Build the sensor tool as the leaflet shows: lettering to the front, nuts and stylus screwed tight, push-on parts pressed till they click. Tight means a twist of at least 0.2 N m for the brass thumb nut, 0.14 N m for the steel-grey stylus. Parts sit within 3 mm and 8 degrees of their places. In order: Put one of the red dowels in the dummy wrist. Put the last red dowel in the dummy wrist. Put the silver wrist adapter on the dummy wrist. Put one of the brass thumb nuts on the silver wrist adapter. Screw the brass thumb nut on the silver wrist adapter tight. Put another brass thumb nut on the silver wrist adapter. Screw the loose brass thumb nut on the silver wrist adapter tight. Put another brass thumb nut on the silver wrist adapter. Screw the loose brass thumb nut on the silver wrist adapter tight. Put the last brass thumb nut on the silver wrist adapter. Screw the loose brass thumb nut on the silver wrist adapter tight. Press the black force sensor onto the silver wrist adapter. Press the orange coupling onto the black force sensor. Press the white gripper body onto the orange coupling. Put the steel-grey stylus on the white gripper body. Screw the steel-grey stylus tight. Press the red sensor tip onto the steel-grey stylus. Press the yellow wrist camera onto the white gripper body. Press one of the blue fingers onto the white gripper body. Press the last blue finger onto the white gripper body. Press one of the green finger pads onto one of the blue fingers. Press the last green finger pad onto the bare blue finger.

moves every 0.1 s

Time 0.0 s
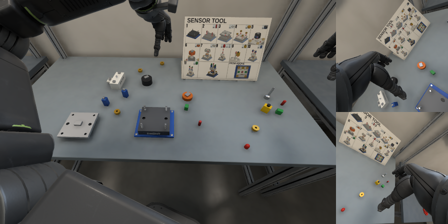C551 R591544320500600500537500593081t513490603i518589604m503589605r489590602l476588586e617519234 L495551358500600500463500407081t513510603i518411604m503410605r489410602l476412586e416525314 E522550

R500499499 L500499499
hold
Li501500500r500509501l500502501
Lm501500500r500536496l502520506
Li502500500m502500500r502554473l505545497
Lr502546457l506553474
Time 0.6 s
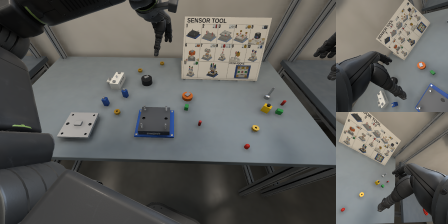C551 R591544320500600500537500593081t513490603i518589604m503589605r489590602l476588586e617519234 L495551358500600500463500407081t513510603i519411604m504410605r489444598l478432591e416525314 E522550

Lr502523461l504535460
Lr501504479
Ll500499486
Li500501500r500499495l500499496
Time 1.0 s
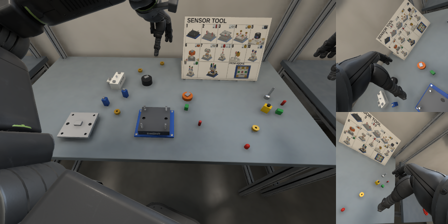C551 R591544320500600500537500593081t513490603i518589604m503589605r489590602l476588586e617519234 L495551358500600500463500407081t513511603i520411604m505410605r492467559l482468553e416525314 E522550

L499495499t500494501i500509501m500506500l500500498
L499488499t500489501i500514501m500512500e503491498
L499486499t500489501i500514501m500512500e503489497
L500489498t500487500i500512500m500512500
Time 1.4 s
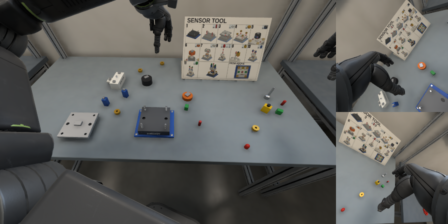C551 R591544320500600500537500593081t513490603i518589604m503589605r489590602l476588586e617519234 L495549358500600500464500407067t513501604i520424605m505420605r492466555l482467550e416523313 E522550

L500494498t500488500i500511500m500512500
Lt500487500i500511500m500512500
R499500499 Lt500488500i500505500m500512500
Lt500496500i500505500m500505500
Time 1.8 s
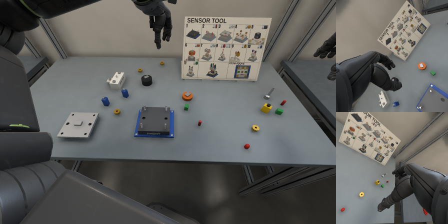C551 R591544320500600500537500593081t513490603i518589604m503589605r489590602l476588586e617519234 L495547358500600500463500407042t513489605i520435606m505433605r492466555l482467550e416522313 E522550

Lt500497500i500503500m500505500
Lt500497500
Lt500492499i500504499m500505499l501500499
L499499498t500499500i500501500m500501500
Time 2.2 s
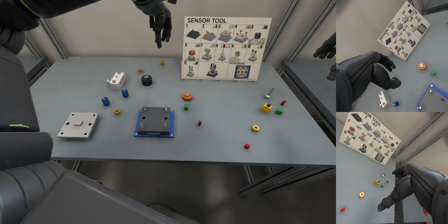C551 R591544320500600500537500593081t513490603i518589604m503589605r489590602l476588586e617519234 L495547358500600500463500407031t513483604i520439605m505439605r492466555l482467550e416522313 E522550

Lt500495499i500503499m500503499
Lt500502500i500499500m500499500
hold
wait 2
L500499499
